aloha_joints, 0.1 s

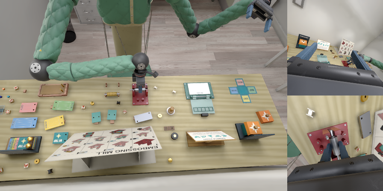R joints 65 22 -86 120 -128 98 3, 588 88 872, 26 0 -97, 97 0 26, 24. L joints -7 31 71 126 -75 83 -10, 408 668 1196, 89 -45 -7, -41 -85 33, 110. Torso joints 699. Base. Camera 1026 57 1722, -42 5 -91, 5 100 4
[-0.130, 0.535, 1.243, 2.206, -1.311, 1.457, -0.175, 1.00, 1.137, 0.389, -1.496, 2.089, -2.239, 1.703, 0.058, 0.22, 0.699, 0.000, 0.000, 0.000]

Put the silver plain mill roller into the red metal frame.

[-0.130, 0.534, 1.243, 2.206, -1.311, 1.457, -0.176, 1.00, 1.133, 0.390, -1.501, 2.086, -2.246, 1.697, 0.057, 0.11, 0.699, 0.000, 0.000, 0.000]
